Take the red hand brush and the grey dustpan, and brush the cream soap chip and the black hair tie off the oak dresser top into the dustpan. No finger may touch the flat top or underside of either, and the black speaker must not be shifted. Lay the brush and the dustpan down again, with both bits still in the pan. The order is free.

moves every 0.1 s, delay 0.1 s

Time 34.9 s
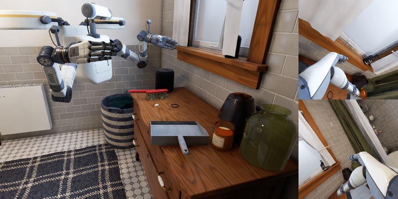C522 R458525431582519554557463427096t515488623i521606624m504606625r487607622l472604602e392580460 L532525555538516409410484460096t515512623i521394624m504394625r487393622l472396602e486570627

hold
Rt507504501i500503499m500501500
Rt537527501i501509496m500509499r500504499
Rt558557487i503525486m500522495r499513495l497504497
Rt550581467i505530479m500538483r497528485l494509493
Rt509587453i504527478m500535479r496531480l490516486
Rt485560464i503516485r496521484l491516485
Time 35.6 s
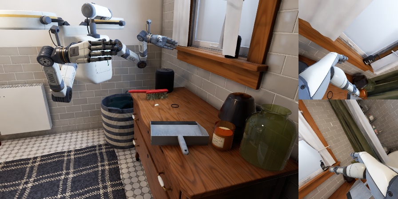C522 R458525431582519554557463427064t580556603i525631609m504638615r485628612l468608600e392580460 L532525555538516409410484460096t515512623i521394624m504394625r487393622l472396602e486570627

Ri501505495l494508492
Rt490509495m501501499l498503497
Ri499480512m501489509r500496504l499500499
Rt501498502i497458512m501464516r502477513l501491505
Rt504496503i497449502m500445510r503454512l504471510
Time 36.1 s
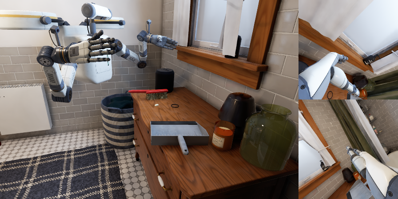C522 R458525431582519554557463427021t560601576i526628610m505644610r483640603l461619590e392580460 L532525555538516409410484460096t515512623i521394624m504394625r487393622l472396602e486570627

Rt504495503i498462492m500450497r503451503l506458503
Rt503497501m500470492r502464494l505465496
Rr501483494l503481494
Rt501499500r501493497
Rr500496498l501496498
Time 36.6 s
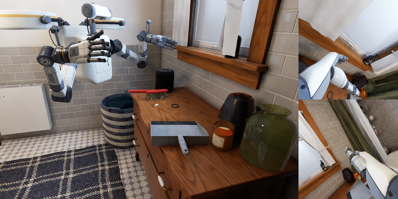C522 R458525431582519554557463427000t564596579i523581605m505585612r486581608l467572593e392580460 L532525555538516409410484460096t515512623i521394624m504394625r487393622l472396602e486570627

R501499500504499499500t500500501
R503497500510497496500
R506495500517495493500
R508493501523493491500
R509493501527492490500
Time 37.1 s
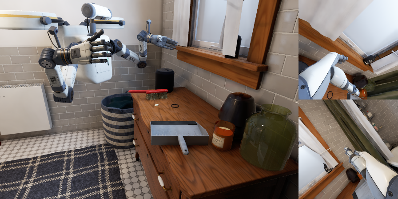C522 R460522432579502561559473424000t564596580i523581605m505585611r486578606l469569592e396582462 L532525555538516409410484460096t515512623i521394624m504394625r487393622l472396602e486570627

R510493500528491490500
R510493499529490490500
R510495497529491490500e520509514
R510498495530490491500e520509515
R509499493530490491500
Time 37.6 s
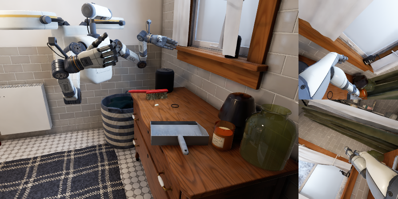C522 R465517431564453561569501428000t564596580i523581605m505585611r486578606l468569592e406587469 L532525555538516409410484460096t515512623i521394624m504394625r487393622l472396602e486570627

R509499492529490492500
R509501491529489492500
R510503489530489492500
R511506488530489493500
R512508487530489493500e514503513
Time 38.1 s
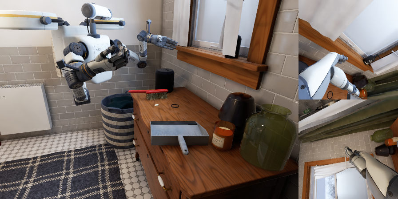C522 R469516425543416534584523451000t564596580i523581605m505585611r486578606l468569592e413590476 L532525555538516409410484460096t515512623i521394624m504394625r487393622l472396602e486570627

R512509486529489493500e507503510
R513511486530489493500e499504506
R514513486529489494500e493504503
R516515486530489494500e498503504
R516517486530489493500e498503503
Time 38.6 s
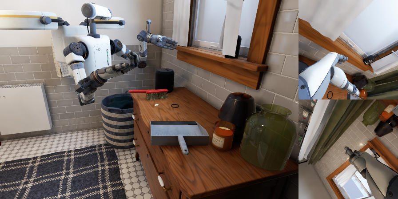C522 R476522415527404490595529486000t564596580i523581605m505585611r486578606l468569592e414592479 L532525555538516409410484460096t515512623i521394624m504394625r487393622l472396602e486570627

R517520486530489493500e497502502
R518522486530490494500
R519522487530490494500
R520524489530491493500
R520526489531492493500
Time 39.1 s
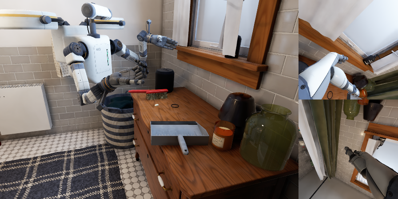C522 R485533406521421443597514518000t564596580i523581605m505585611r486578606l468569592e415592481 L532525555538516409410484460096t515512623i521394624m504394625r487393622l472396602e486570627

R520527490531492493500
R520529491532493493500
R521530493532493493500
R521530495531495492500
R521531496532496492500
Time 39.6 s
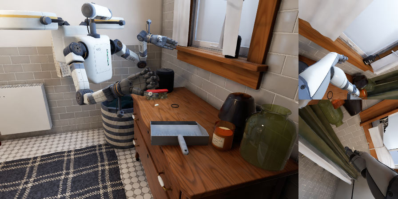C522 R496550400522461410594485530000t564596580i523581605m505585611r486578606l468569592e413590476 L532525555538516409410484460096t515512623i521394624m504394625r487393622l472396602e486570627

R520533497532497492500
R518535498532499493500
R518535501532500493500
R517534503532502493500
R515532505532504492500
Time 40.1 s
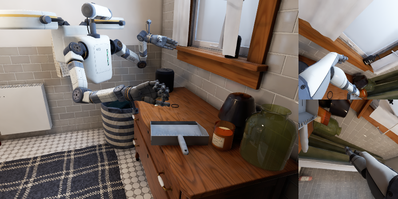C522 R507571399522515404589456514000t564596580i523581605m505585611r486578606l468569592e416585471 L532525555538516409410484460096t515512623i521394624m504394625r487393622l472396602e486570627

R514533506532505492500
R512532507531508493500
R510531508530510493500e522495511
R507529509529512493500e519493506
R504527509528515494500e515490501
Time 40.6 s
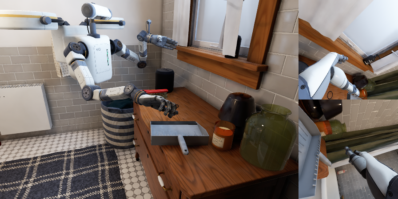C522 R513590403516564425580447472000t564596580i523581605m505585611r486578606l468569592e427583476 L532525555538516409410484460096t515512623i521394624m504394625r487393622l472396602e486570627

R502524510526516494500e513488498
R499521508523516495500e511487497
R498517507518514496500e510490499
R499512505513510498500
R500507503508506499500
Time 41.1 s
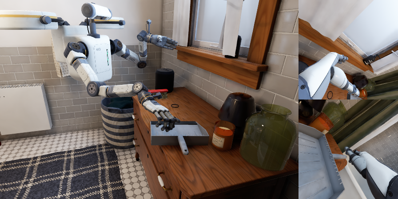C522 R513603409506589454562460432000t564596580i523581605m505585611r486578606l468569592e433577476 L532525555538516409410484460096t515512623i521394624m504394625r487393622l472396602e486570627

hold
hold
hold
R500500500
R500501500500500499500
R500503499502500496500
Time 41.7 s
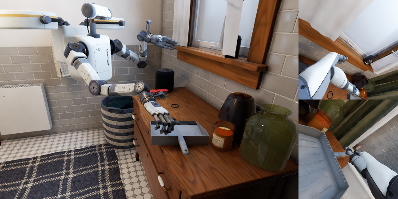C522 R513604410505591458559463428000t564596580i523581605m505585611r486578606l468569592e434577476 L532525555538516409410484460096t515512623i521394624m504394625r487393622l472396602e486570627

R501506498505501493500
R501509498506501492500
R501511499506501491500
R501511499506502490500
R501512498506502491500
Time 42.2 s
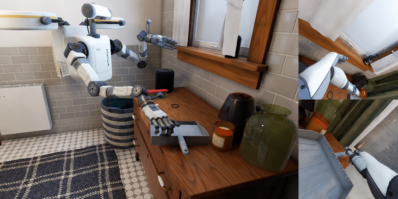C522 R514608409518593466553462424000t564596580i523581605m505585611r486578606l468569592e432579476 L532525555538516409410484460096t515512623i521394624m504394625r487393622l472396602e486570627

R501518499505501493500
R500522500504500495500
R499519505502500497500
R498512509
R497505513e490510503
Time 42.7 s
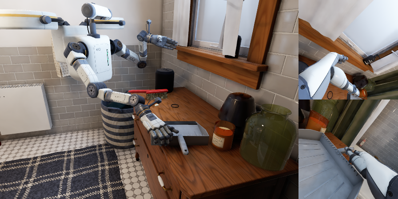C522 R514618410527592473548463420000t564596580i523581605m505585611r486578606l468569592e431581478 L532525555538516409410484460096t515512623i521394624m504394625r487393622l472396602e486570627

R495501515e487510500
R493500517e484511500
R493500519e484511501
R492501520e485512504
R491501521
